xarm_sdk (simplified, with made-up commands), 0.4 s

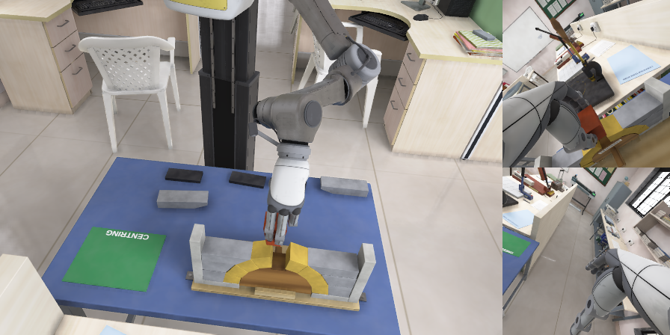R 489 -375 495, 0 0 -100, 100 0 0, 104, tips 9 -10 133, 25 112 135, 7 113 135, -11 113 131. L 671 487 224, 0 0 -100, -97 -26 0, 42, tips 14 -21 134, 26 -79 136, 7 -79 135, -11 -46 60. Base. Camera 1141 606 799, -70 -27 -66, -39 92 4
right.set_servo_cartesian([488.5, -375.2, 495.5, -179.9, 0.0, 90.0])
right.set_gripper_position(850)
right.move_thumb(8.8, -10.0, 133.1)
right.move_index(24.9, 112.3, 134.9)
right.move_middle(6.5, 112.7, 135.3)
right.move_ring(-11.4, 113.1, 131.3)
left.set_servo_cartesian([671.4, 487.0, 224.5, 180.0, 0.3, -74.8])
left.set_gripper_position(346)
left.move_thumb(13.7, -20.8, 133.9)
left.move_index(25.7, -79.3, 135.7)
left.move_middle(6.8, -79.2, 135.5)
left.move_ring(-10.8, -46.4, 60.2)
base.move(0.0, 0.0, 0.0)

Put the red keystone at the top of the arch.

right.set_servo_cartesian([488.4, -375.3, 495.5, -179.8, 0.0, 90.0])
left.set_servo_cartesian([672.8, 507.3, 181.7, 180.3, 0.5, -74.4])
left.set_gripper_position(225)
left.move_thumb(15.7, -44.8, 127.9)
left.move_index(24.5, -67.5, 133.4)
left.move_middle(6.8, -67.4, 132.4)
left.move_ring(-10.8, -46.0, 60.3)
base.move(0.1, 0.0, 0.0)
